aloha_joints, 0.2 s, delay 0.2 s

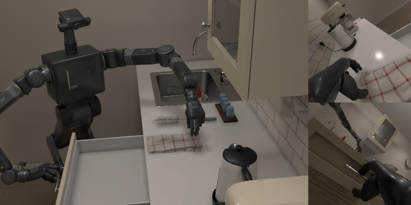R joints 18 69 -68 83 17 60 30, 344 -279 789, 38 69 -62, 30 54 79, 37, tips 15 19 124, 22 67 125, 7 74 125, -10 40 66, -21 39 60. L joints 101 40 -109 61 108 -45 -4, 662 276 998, -1 -6 -100, -93 36 -1, 58, tips 15 -10 125, 24 -83 125, 6 -83 126, -10 -40 66, -21 -39 59. Torso joints 307. Base. Camera 1801 -654 1875, -75 48 -45, 56 83 -4
[1.771, 0.696, -1.899, 1.064, 1.885, -0.789, -0.063, 0.60, 0.015, -0.010, 0.125, 0.024, -0.083, 0.125, 0.006, -0.083, 0.126, -0.010, -0.040, 0.066, -0.021, -0.039, 0.059, 0.320, 1.210, -1.186, 1.456, 0.303, 1.044, 0.522, 0.38, 0.015, 0.019, 0.124, 0.022, 0.067, 0.125, 0.007, 0.074, 0.125, -0.010, 0.040, 0.066, -0.021, 0.039, 0.060, 0.307, 0.000, 0.000, 0.000]

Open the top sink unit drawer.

[1.771, 0.696, -1.898, 1.063, 1.886, -0.789, -0.063, 0.61, 0.015, -0.010, 0.125, 0.024, -0.084, 0.125, 0.006, -0.084, 0.126, -0.010, -0.040, 0.066, -0.021, -0.039, 0.060, 0.292, 1.370, -1.161, 1.572, 0.350, 1.077, 0.536, 0.39, 0.015, 0.019, 0.124, 0.023, 0.071, 0.125, 0.007, 0.074, 0.125, -0.010, 0.040, 0.066, -0.021, 0.039, 0.060, 0.307, 0.000, 0.000, 0.000]
